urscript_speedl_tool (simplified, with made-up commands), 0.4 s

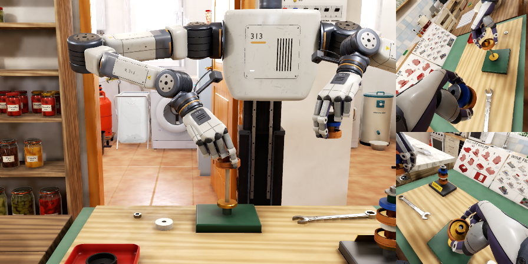R 69 255 935, 39 91 15, 36 0 -93, 34, tips 16 12 124, 16 78 125, 6 45 63, -10 43 56, -22 42 51. L 311 188 956, 0 100 0, 69 0 72, 51, tips 15 -13 124, 24 -79 126, 6 -79 126, -10 -43 56, -22 -42 51. Base. Camera 423, 0 20 98, 100 0 0

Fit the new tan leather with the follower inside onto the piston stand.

right: speedl(in_tool([-0.055, 0.002, 0.115, 0.00, 0.00, 0.00]), a=5)
right: rq_move(204)
right: set_thumb([0.000, 0.000, 0.000])
right: set_index([0.000, 0.000, 0.000])
right: set_middle([0.000, 0.000, 0.000])
right: set_ring([0.000, 0.000, 0.000])
right: set_little([0.000, 0.000, 0.000])
left: speedl(in_tool([0.000, 0.000, 0.000, 0.00, 0.00, 0.00]), a=5)
left: rq_move(158)
left: set_thumb([0.000, 0.000, 0.000])
left: set_index([0.000, 0.000, 0.000])
left: set_middle([0.000, 0.000, 0.000])
left: set_ring([0.000, 0.000, 0.000])
left: set_little([0.000, 0.000, 0.000])
set_base([0.000, 0.000, 0.000])
